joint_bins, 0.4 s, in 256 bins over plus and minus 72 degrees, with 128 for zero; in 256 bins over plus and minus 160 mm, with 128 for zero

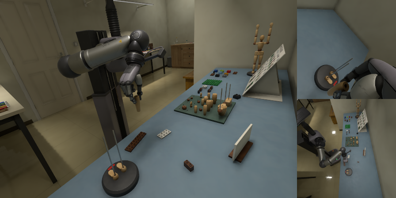R joints 110 108 81 116 -126 -115 115, 291 -514 959, 11 -1 -99, -43 -90 -3, 6, tips 12 25 104, 13 51 105, 5 37 54, -9 36 48. Torso joints 727. Base. Camera 432 -922 1143, -22 89 -40, 98 19 -12

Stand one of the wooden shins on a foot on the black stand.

107 128 147 100 129 130 131 0 128 128 128 128 128 128 128 128 128 128 128 128 129 128 128 128
